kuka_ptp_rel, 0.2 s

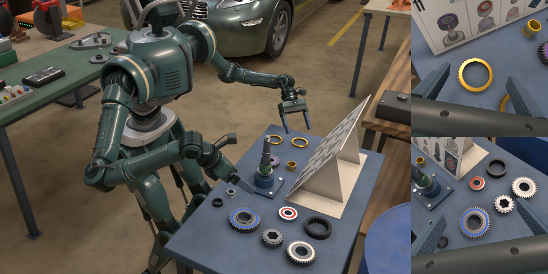R joints 24 52 -10 111 -104 75 -27, 501 -265 1006, 49 50 -71, 79 -61 11, 110. L joints 3 46 -2 102 -109 62 -36, 484 319 863, 52 -46 -72, -66 -75 0, 88. Torso joints 416. Base. Camera 894 -1123 1756, -43 72 -54, 86 51 -1

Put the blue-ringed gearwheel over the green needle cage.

R: PTP_REL {A1 -4.84, A2 -4.04, A3 1.60, A4 -1.06, A5 -2.73, A6 -0.79, A7 -1.66}
L: PTP_REL {A1 0.02, A2 -0.03, A3 -0.05, A4 -0.06, A5 -0.03, A6 -0.02, A7 -0.03}
